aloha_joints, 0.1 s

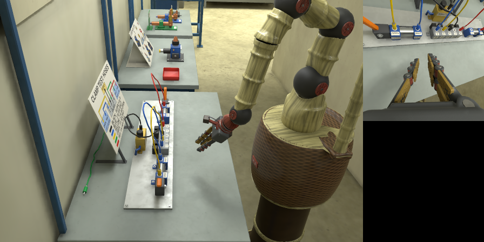R joints -11 -12 68 111 -103 31 -57, 433 -63 1033, 39 -44 -81, -30 -89 35, 24. Torso joints 412. Base. Camera 727 1031 1880, -15 -83 -54, -99 17 3
[-0.193, -0.203, 1.182, 1.940, -1.791, 0.547, -0.995, 0.18, 0.412, 0.000, 0.000, 0.000]

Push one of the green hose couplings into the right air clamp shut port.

[-0.188, -0.208, 1.185, 1.941, -1.797, 0.545, -0.993, 0.18, 0.412, 0.025, 0.029, 0.039]
